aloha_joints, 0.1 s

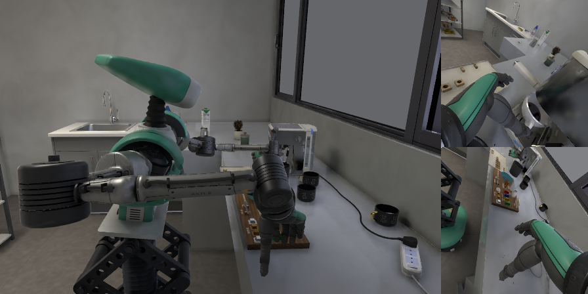R joints 70 116 -57 113 136 -74 -63, 330 -423 1041, 0 0 -100, 51 86 0, 96, tips 15 -12 123, 21 106 124, 4 106 125, -13 107 122, -28 104 102. L joints 61 49 -51 77 3 -112 172, 568 547 960, 53 68 -50, 81 -57 9, 96, tips 15 17 120, 22 -111 122, 4 -112 123, -12 -112 119, -28 -109 98. Torso joints 237. Base. Camera 174 -920 1395, 9 96 -25, 100 -9 1
[1.071, 0.860, -0.897, 1.339, 0.055, -1.955, 3.010, 1.00, 0.015, 0.017, 0.120, 0.022, -0.111, 0.122, 0.004, -0.112, 0.123, -0.012, -0.112, 0.119, -0.028, -0.109, 0.098, 1.220, 2.025, -1.000, 1.970, 2.377, -1.289, -1.102, 1.00, 0.015, -0.012, 0.123, 0.021, 0.106, 0.124, 0.004, 0.106, 0.125, -0.013, 0.107, 0.122, -0.028, 0.104, 0.102, 0.237, 0.000, 0.000, 0.000]

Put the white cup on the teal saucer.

[1.077, 0.824, -0.865, 1.272, 0.014, -1.918, 2.978, 1.00, 0.015, 0.018, 0.121, 0.022, -0.111, 0.122, 0.004, -0.112, 0.123, -0.012, -0.112, 0.119, -0.028, -0.109, 0.099, 1.222, 2.024, -0.994, 1.968, 2.378, -1.294, -1.099, 1.00, 0.015, -0.012, 0.123, 0.021, 0.106, 0.124, 0.004, 0.106, 0.125, -0.013, 0.107, 0.122, -0.028, 0.104, 0.102, 0.235, 0.000, 0.000, 0.000]
